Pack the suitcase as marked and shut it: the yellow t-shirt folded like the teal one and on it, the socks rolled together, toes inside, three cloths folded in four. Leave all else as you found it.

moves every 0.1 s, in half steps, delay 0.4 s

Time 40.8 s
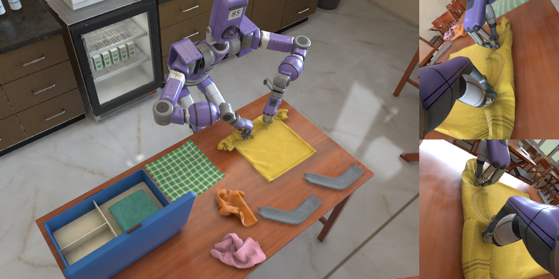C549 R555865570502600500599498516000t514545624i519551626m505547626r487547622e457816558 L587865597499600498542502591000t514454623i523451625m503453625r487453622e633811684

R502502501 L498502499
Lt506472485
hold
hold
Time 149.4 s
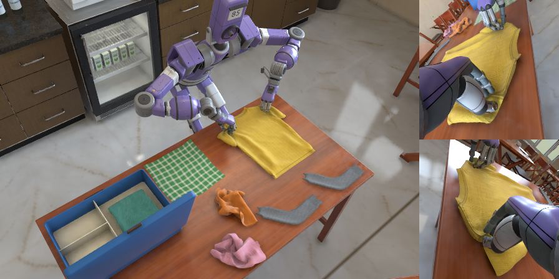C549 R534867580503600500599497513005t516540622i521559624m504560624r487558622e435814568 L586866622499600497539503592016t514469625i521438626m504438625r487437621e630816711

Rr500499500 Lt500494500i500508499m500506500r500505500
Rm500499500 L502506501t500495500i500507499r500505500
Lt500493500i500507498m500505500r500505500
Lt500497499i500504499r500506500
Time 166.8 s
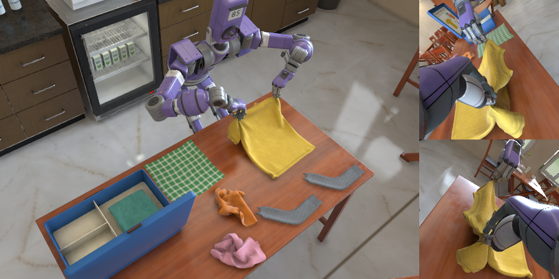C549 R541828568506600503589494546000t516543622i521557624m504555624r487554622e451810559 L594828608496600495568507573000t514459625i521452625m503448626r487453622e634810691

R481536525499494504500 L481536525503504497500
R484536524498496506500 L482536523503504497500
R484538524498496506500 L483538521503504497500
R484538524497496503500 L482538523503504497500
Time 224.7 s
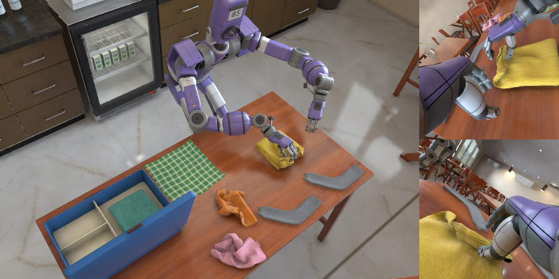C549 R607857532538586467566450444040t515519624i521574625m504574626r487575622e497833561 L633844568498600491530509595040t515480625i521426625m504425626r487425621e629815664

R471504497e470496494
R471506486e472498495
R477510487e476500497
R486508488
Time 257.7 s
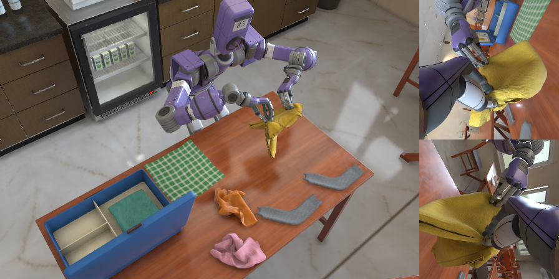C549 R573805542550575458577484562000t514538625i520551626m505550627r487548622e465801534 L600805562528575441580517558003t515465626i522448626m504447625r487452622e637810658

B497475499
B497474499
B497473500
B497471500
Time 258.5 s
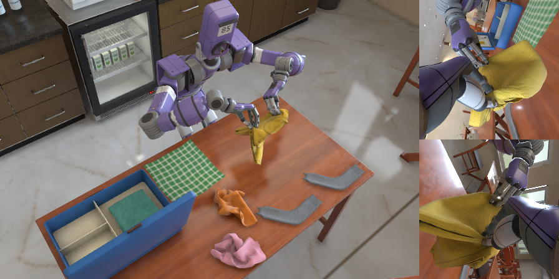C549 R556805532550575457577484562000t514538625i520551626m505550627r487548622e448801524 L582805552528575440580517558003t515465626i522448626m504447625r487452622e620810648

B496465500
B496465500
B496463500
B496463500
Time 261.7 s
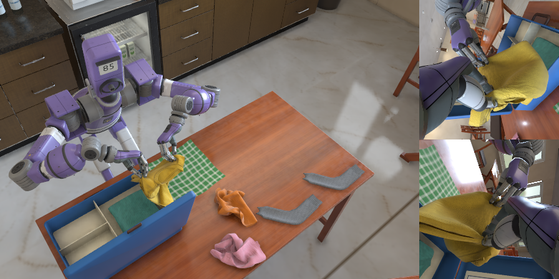C549 R442805463550575457577484561000t514538625i520551626m505550627r487548622e333801455 L469805483528575440580516558003t515465626i522448626m504447626r487452622e506810578

B497478500
B498480500
B498481500
B498483500
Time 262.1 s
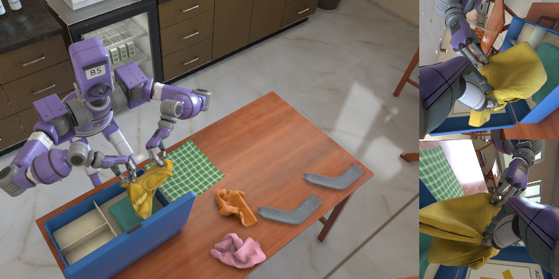C549 R432805457550575457577484561000t514538625i520551626m505550627r487548622e323801449 L459805477528575440580517558003t515465626i522448626m504447625r487452622e496810572

B498485500
B499487500
B499489500
B499490500
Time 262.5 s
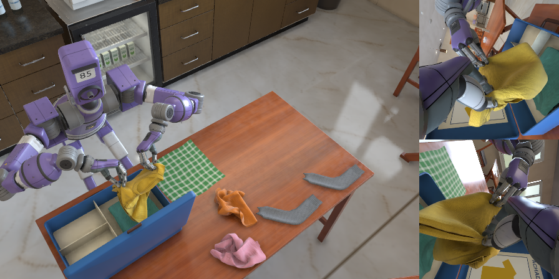C549 R425805453550575457577484561000t514538625i520551626m505550627r487548622e318801446 L452805473528575440580517558003t515465626i522448626m504447625r487452622e490810569

B499492499
B499494500
B499496500
hold
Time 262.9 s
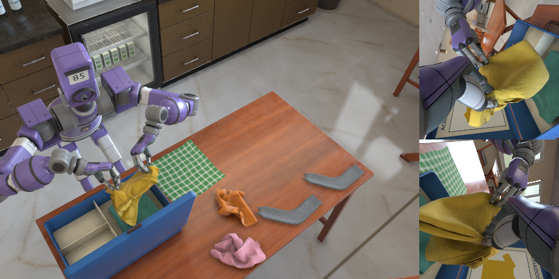C549 R420805450550575457577484561000t514538625i520551626m505550627r487548622e311801442 L446805470528575440580517558003t515465626i522448626m504447625r487452622e484810565

hold
hold
hold
hold
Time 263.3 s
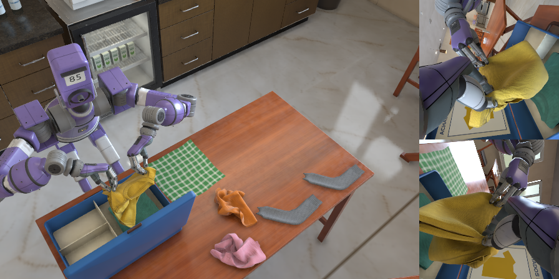C549 R418805449550575457577484561000t514538625i520551626m505550627r487548622e310801442 L444805469527575440580517558003t515465626i522448626m504447625r487452622e482810565

hold
hold
hold
hold
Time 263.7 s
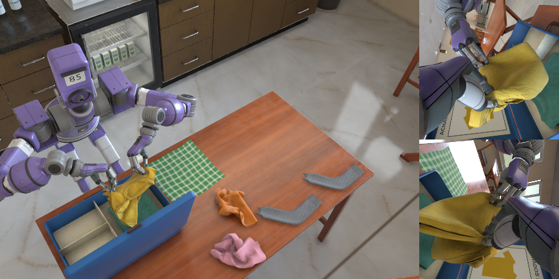C549 R418805449550575457577484561000t514538625i520551626m504550627r487548622e310801442 L444805469527575440580517558003t515465626i522448626m504447625r487452622e482810564

hold
hold
hold
hold
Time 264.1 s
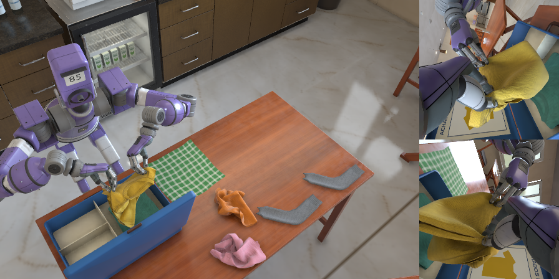C549 R418805449550575457577484561000t514538625i520551626m505550627r487548622e310801442 L444805469527575440580517558003t515465626i522448626m504447625r487452622e482810564

hold
hold
hold
hold
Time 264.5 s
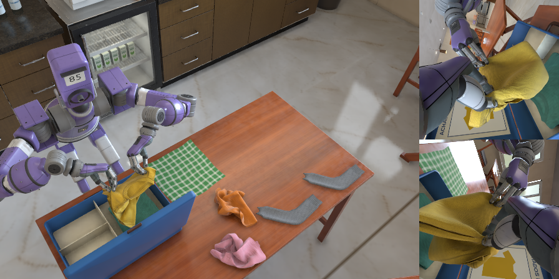C549 R418805449550575457577484561000t514538625i520551626m504550627r487548622e310801442 L444805469527575440580517558003t515465626i522448626m504447625r487452622e482810564

hold
hold
hold
R512500496507498503500 L512496496507500503500
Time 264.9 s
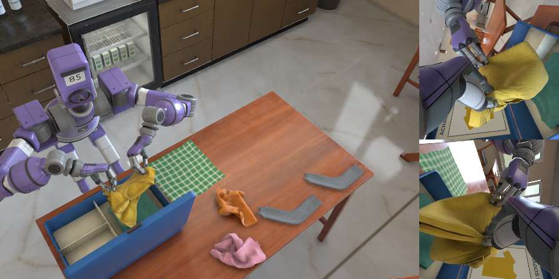C549 R418805449550575457577484561000t514538625i520551626m505550627r487548622e310801442 L444805469527575440580517558003t515465626i522448626m504447625r487452622e482810564

R525500493515498506500 L525490493514498508500
R535504488519496507500 L535488488518498509500
R540504486522494509500 L540486486521498511500
R543506485527496509500 L542486487524496514500
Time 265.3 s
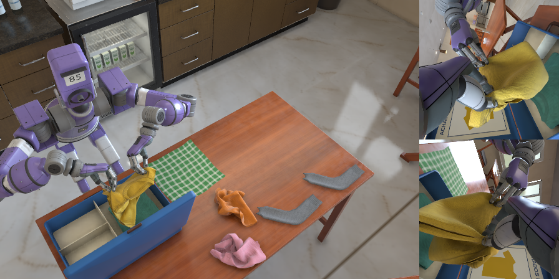C549 R418805449550575457577484561000t514538625i520551626m504550627r487548622e310801442 L444805469527575440580517558003t515465626i522448626m504447625r487452622e482810564

R542508487527496509500 L542488487524496514500
R540510486524496510500 L540492486523496512500
R540510486526496510500 L538496485525498512500
R539512488527498509500 L538498487525498512500
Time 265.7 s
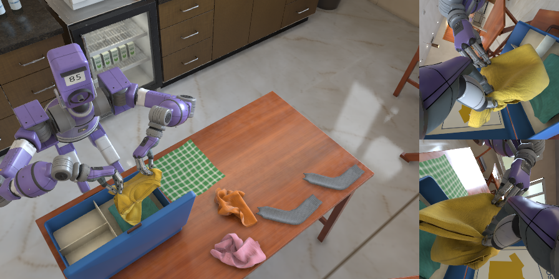C549 R426806447546585472576479561000t514538625i520551626m505550627r487548622e322801440 L452803467521586454578514561003t515465626i522448626m504447625r487452622e481805558

R539516488527498509500 L538500485525498512500
R539518488525500508500 L536500485523498512500
R538518487524500510500 L534500486523498512500
R530516490520500508500 L528502490520498510500
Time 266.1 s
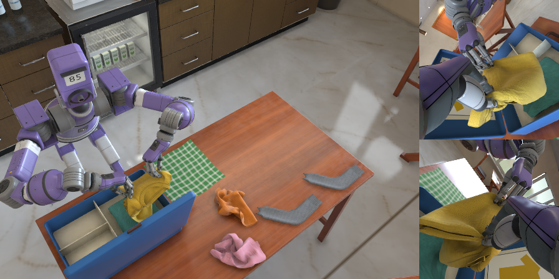C549 R435809445540591492576472558000t514538625i520551626m505550627r487548622e335803439 L460802464512595471575510565003t515465626i522448626m504447625r487452622e479800549

R520512493514500503500 L520502493514498508500
R510506497507500503500
R503502499502500501500e502494501 L503500499
hold
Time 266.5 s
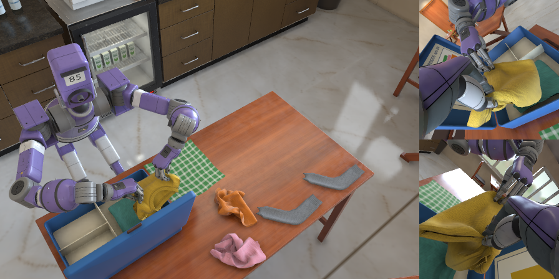C549 R443813443533594510578467553000t514538625i520551626m505550627r487548622e346804441 L468802462503599489574505567003t515465626i522448626m504447625r487452622e474795540

hold
hold
hold
hold
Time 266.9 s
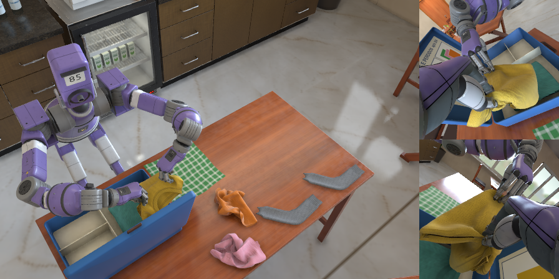C549 R445814443531594515578465552000t514538625i520551626m505550627r487548622e348804442 L469802461501600493574504568003t515465626i522448626m504447625r487452622e473793538

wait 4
R499486504496500499500 L499488504497500497500
R498472506491500496500 L499476508491500494500
R496458509487500495500 L498464510488502493500
R496452509485500494500 L498460510486502492500
R496450509483500493500 L498458510484500491500
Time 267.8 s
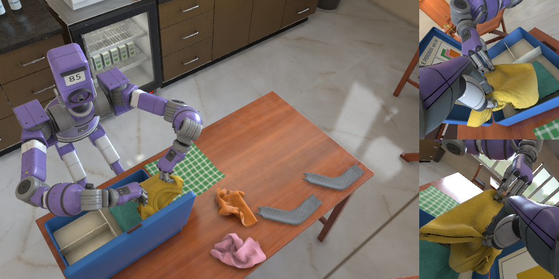C549 R445814443532594514578466552000t514538625i520551626m505550627r487548622e347803442 L469802461501600493574504568003t515465626i522448626m504447625r487452622e473793539

R496450509483500493500 L497458512484500491500e509486521
R497460507487502495500 L498466510488500493500e508482518
R498472506493502497500 L500476506491500494500e502492512
R499486502496500499500 L501488503e501498503
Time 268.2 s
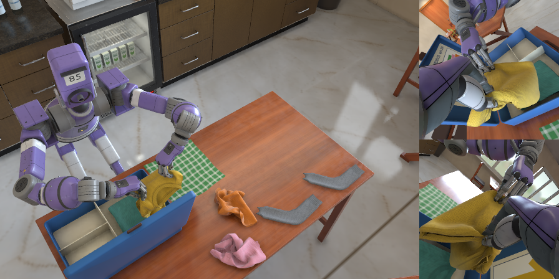C549 R444804444536593505577468555000t514538625i520551626m505550627r487548622e346799441 L469794463507598483574506567003t515465626i522448626m504447625r487452622e475791542

Le500498500
hold
hold
hold
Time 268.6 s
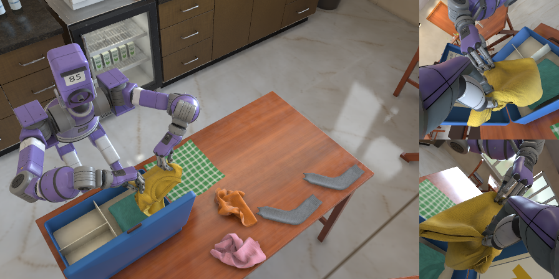C549 R444796445539592496576470557000t514538625i520551626m505550627r487548622e345795442 L469788465512596475575508566003t515465626i522448626m504447625r487452622e476789545

hold
B500501500
B500503500
B500506500
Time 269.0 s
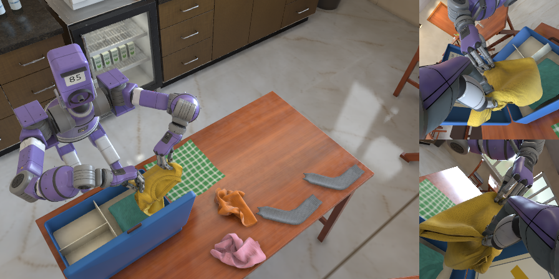C549 R444796445539592496576470557000t514538625i520551626m505550627r487548622e345795442 L469788465511596475575508566003t515465626i522448626m504447625r487452622e476789545

B500508500
B501510500
B501512500
R500500500 B501514500
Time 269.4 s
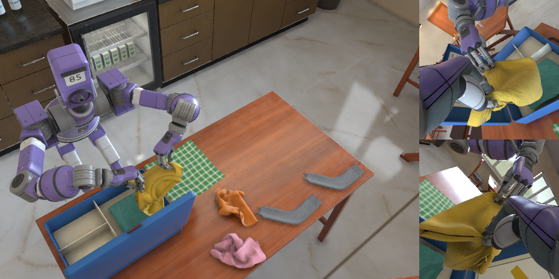C549 R444796446539592496576470557000t514538625i520551626m505550627r487548622e346795442 L470788465512596475575508566003t515465626i522448626m504447625r487452622e477789546

B501516500
L499500502 B501517500
B501519500
B501522500
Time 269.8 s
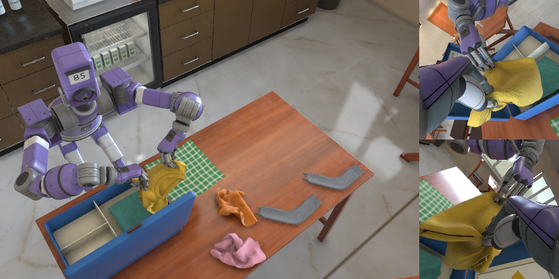C549 R448796448539592497576470557000t514538625i520551626m505550627r487548622e351795445 L474788468511596475575508566003t515465626i522448626m504447625r487452622e481789549

B501523500
B501525500
B501527500
L502500501 B502528500
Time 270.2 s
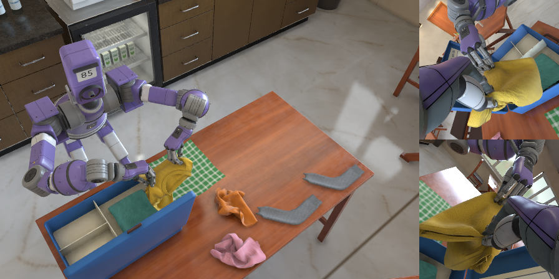C549 R454796452539592496576470557000t514538625i520551626m505550627r487548622e356795448 L479788471512596475575508566003t515465626i522448626m504447625r487452622e486789552

B502529500
B502531500
B501532501
B501534501
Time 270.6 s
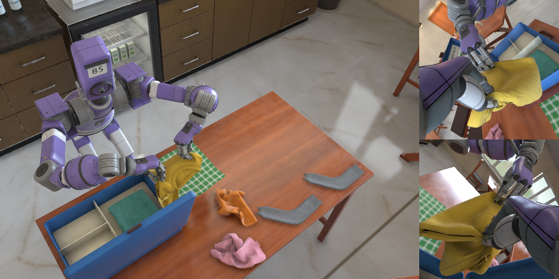C549 R463796458539592496576470557000t514538625i520551626m505550627r487548622e365795455 L488788478511596475575508566003t515465626i522448626m504447625r487452622e495789558

B502535500
B502536500
B502536500
B502537500
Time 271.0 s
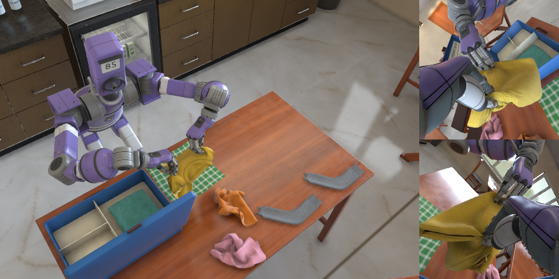C549 R476796467539592497576470557000t514538625i520551626m505550627r487548622e379795464 L501788487511596475575508566003t515465626i522448626m504447625r487452622e510789568

B502538500
B502538500
B502539500
B502539500
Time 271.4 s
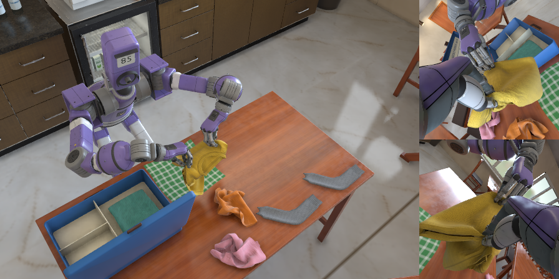C549 R489796476539592497576470557000t514538625i520551626m505550627r487548622e392795473 L514788496512596475575508566003t515465626i522448626m504447625r487452622e523789577

B502540500
B502540500
R500500500 B502540500
B502540500
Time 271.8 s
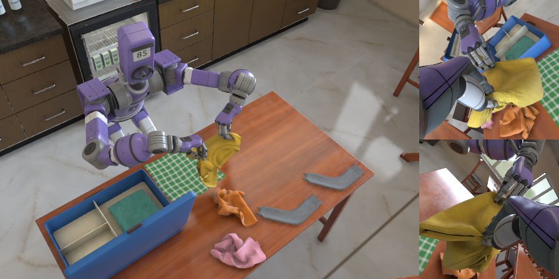C549 R503796486539592497576470557000t514538625i520551626m505550627r487548622e407795483 L529788505512596475575508566003t515465626i522448626m504447625r487452622e537789587

B502541500
B502540501
B502539501
B502538500
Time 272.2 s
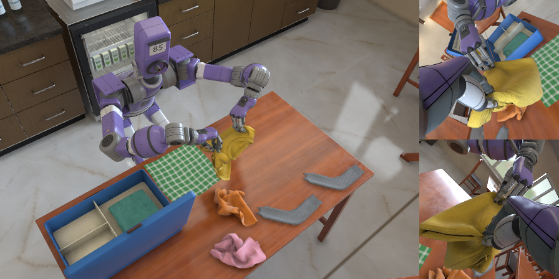C549 R518796496539592497576470557000t514538625i520551626m505550627r487548622e421795493 L543788515512596475575508566003t515465626i522448626m504447625r487452622e552789597

B502538500
B502537500
B502536500
B502535500
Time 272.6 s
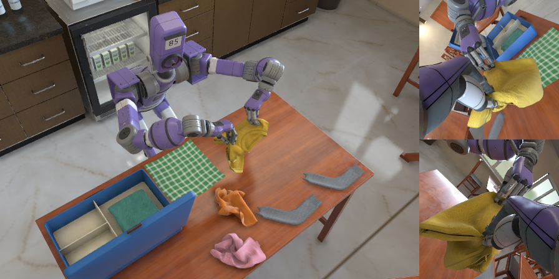C549 R531796505539592497576470558000t514538625i520551626m505550627r487548622e433795501 L556788524512596475574508566003t515465626i522448626m504447625r487452622e563789605

B502535500
B502533500
B502532500
B502531500
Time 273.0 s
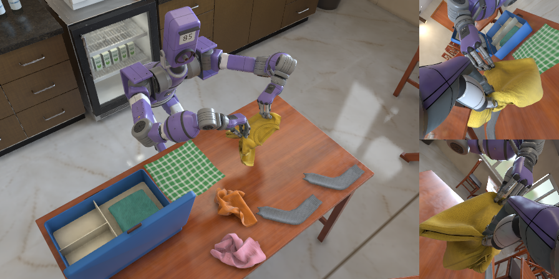C549 R546796515539592497576470558000t514538625i520551626m505550627r487548622e449795512 L571788535512596475575508566003t515465626i522448626m504447625r487452622e580789616

B501530500
B501528500
B501527500
B502524500
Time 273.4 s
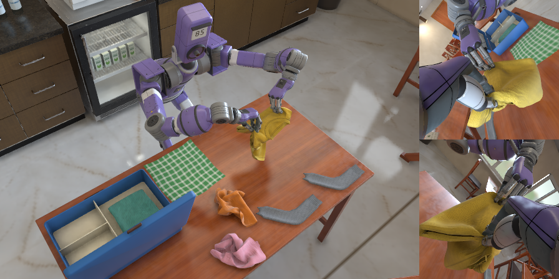C549 R558796523539592497576470558000t514538625i520551626m505550627r487548622e461795520 L584788543512596475575508566003t515465626i522448626m504447625r487452622e592789624

B502523500
B501521500
B501520500
B501518501
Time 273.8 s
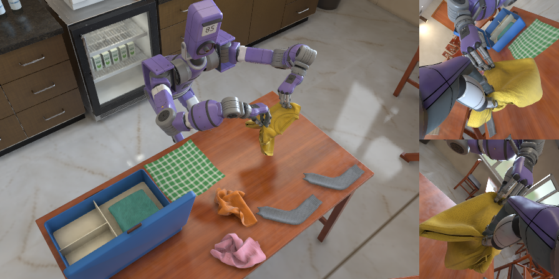C549 R567796530539592497576470558000t514538625i520551626m505550627r487548622e469795526 L593788549512596475575508566003t515465626i522448626m504447625r487452622e599789630

B501516500
B500514500
B500512500
B501510500
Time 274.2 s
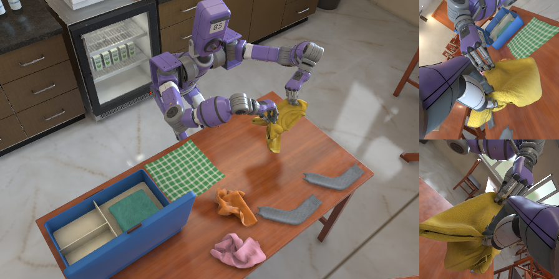C549 R575796535539592497576470558000t514538625i520551626m505550627r487548622e477795531 L601788554511596475575508566003t515465626i522448626m504447625r487452622e607789635

B501507500
B500505500
B500504500
hold
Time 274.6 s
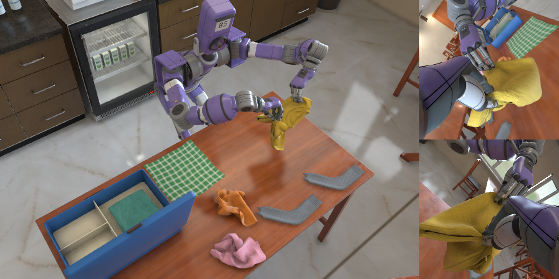C549 R581796539539592497576470558000t514538625i520551626m505550627r487548622e483795535 L606788559512596475574508566003t515465626i522448626m504447625r487452622e613789639

hold
hold
hold
hold
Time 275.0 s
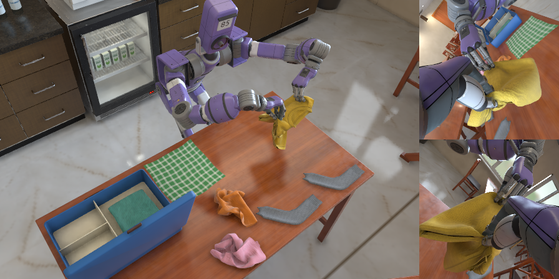C549 R583796540539592497576470558000t514538625i520551626m505550627r487548622e484795536 L608788560512596475575508566003t515465626i522448626m504447625r487452622e615789640

hold
hold
hold
hold
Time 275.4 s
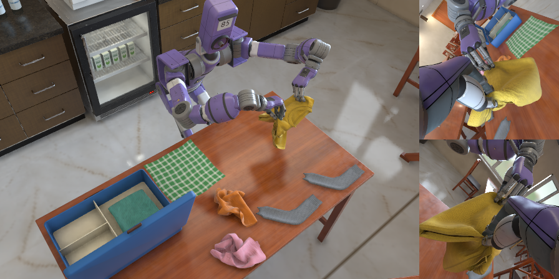C549 R583796540539592497576470558000t514538625i520551626m505550627r487548622e484795536 L608788560512596475574508566003t515465626i522448626m504447625r487452622e615789640

hold
L500500500
hold
hold
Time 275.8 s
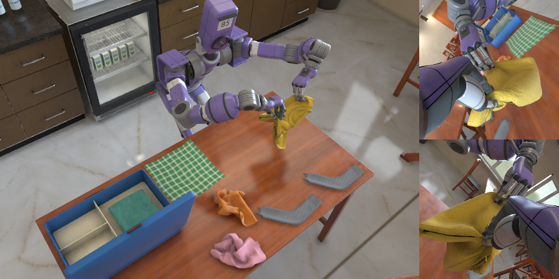C549 R583796540539592497576470558000t514538625i520551626m505550627r487548622e484795536 L608788560512596475574508566003t515465626i522448626m504447625r487452622e615789640

hold
hold
hold
hold
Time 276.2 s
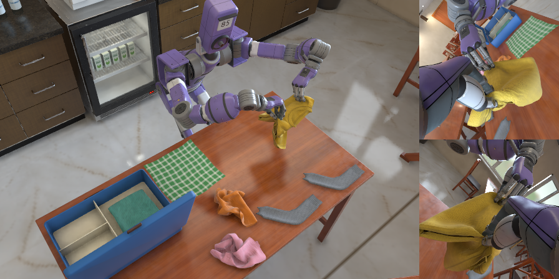C549 R583796540539592497576470558000t514538625i520551626m505550627r487548622e484795536 L608788560512596475574508566003t515465626i522448626m504447625r487452622e615789640

hold
hold
hold
hold
